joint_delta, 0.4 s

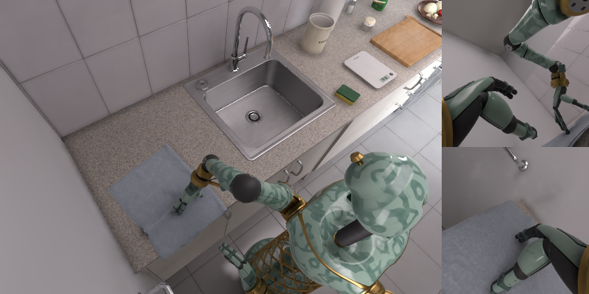R joints 143 8 -69 122 -91 64 50, 302 -385 922, 2 0 -100, 100 5 2, 81, tips 12 -10 103, 18 89 104, 4 91 105. L joints 89 12 63 111 -74 54 -28, 311 -171 998, 20 -95 -24, -5 24 -97, 69, tips 13 1 105, 18 -81 105, 4 -80 105. Torso joints 620. Camera 453 -81 1867, -35 -39 -85, -80 60 5

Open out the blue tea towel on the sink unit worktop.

R532514445566460523415500t502499500m500497500 L500500500500501500499499t500500500i500500500m500500500
